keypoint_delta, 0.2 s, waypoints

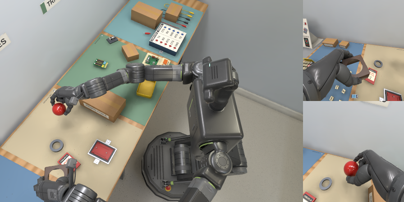R -297 867 445, -36 88 -32, -85 -17 50, 33, tips 16 14 124, 15 80 125, 6 45 63, -10 43 56, -22 42 51. L -240 842 152, -9 87 49, 98 -1 19, 72, tips 15 -5 124, 21 -92 126, 4 -92 125, -12 -93 122, -28 -91 109. Base. Camera 1041, 10 86 50, 99 -12 0

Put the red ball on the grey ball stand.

R480521463491498504515502484t502523496i502477496m500500500r500499500l500500500 L500499500485501498514500503t504442481i499533496m500520498r501509500l500499499 B500500500
